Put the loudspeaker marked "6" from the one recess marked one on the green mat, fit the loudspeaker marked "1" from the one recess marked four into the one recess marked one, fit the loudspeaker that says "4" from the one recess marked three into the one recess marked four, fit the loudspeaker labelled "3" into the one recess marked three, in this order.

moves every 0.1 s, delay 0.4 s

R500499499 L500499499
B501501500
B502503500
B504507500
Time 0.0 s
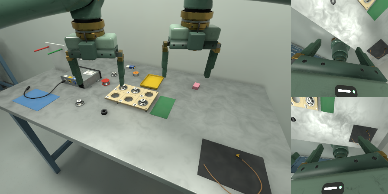C536 R529548341501600499600499496110e573500284 L469552338500600500600500496110e411512297

R499500500 B506510500
B507514500
B509517501
B512520501
B513523500
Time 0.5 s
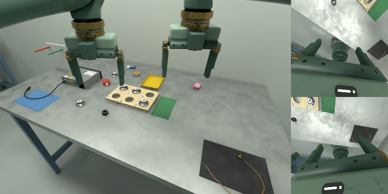C536 R528548341500600500600500496110e573500284 L469551338500600500600500496110e411512297

B515526500
B516528501
B518531501
B519533500
B520535500
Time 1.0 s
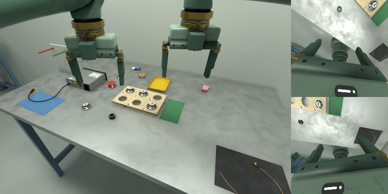C537 R528548341500600499600500496110e574500283 L469551338500600500600500496110e412512296

L500500500 B521537501
B521538501
B522539501
B523540501
B523540501
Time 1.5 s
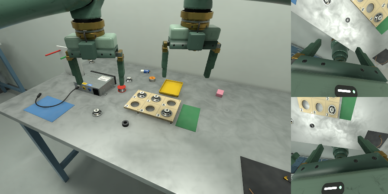C536 R528548341501600499600499496110e575500283 L469551338500600500600500496110e412512296

B524541500
B523541501
B522540501
B522539501
B522538501
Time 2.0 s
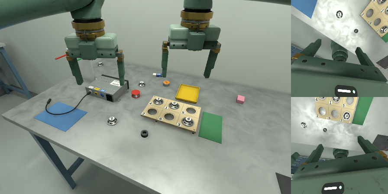C536 R528548341500600499600499496110e575500282 L469551338500600500600500496110e413512295

B521537500
B520535500
B519533501
B518531501
B517529500
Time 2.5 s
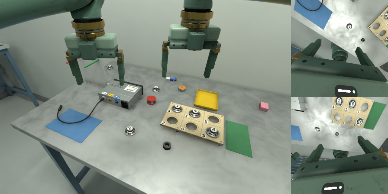C536 R528548341501600499600499496110e575500282 L469552338500600500600500496110e413512296

B515527500
B513524501
B512521501
B510517500
B508514500
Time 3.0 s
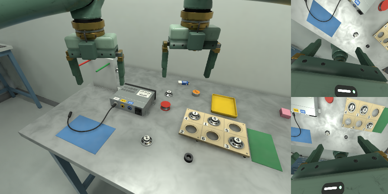C537 R529548341501600499600499496110e575500283 L469552338500600500600500496110e412512296

B506511500
B504507500
B502504500
hold
hold
